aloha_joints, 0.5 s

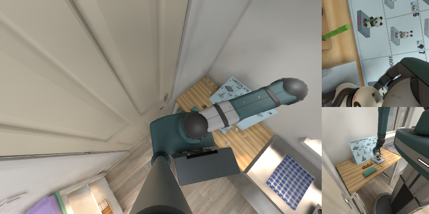R joints 81 67 112 -33 -52, 113 -467 112, -45 -20 -87, 73 -65 -23, 40, tips 15 9 124, 15 85 125, 6 44 73. Torso joints 961. Base. Camera -5 163 1027, 36 -6 -93, -17 -98 0
[1.422, 1.176, 1.958, -0.579, -0.899, 0.42, 0.015, 0.009, 0.124, 0.015, 0.085, 0.125, 0.006, 0.044, 0.073, 0.961, 0.000, 0.000, 0.000]

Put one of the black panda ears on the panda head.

[1.387, 1.023, 2.075, -0.543, -0.895, 0.42, 0.015, 0.009, 0.124, 0.015, 0.085, 0.125, 0.006, 0.044, 0.075, 0.961, 0.000, 0.000, 0.001]
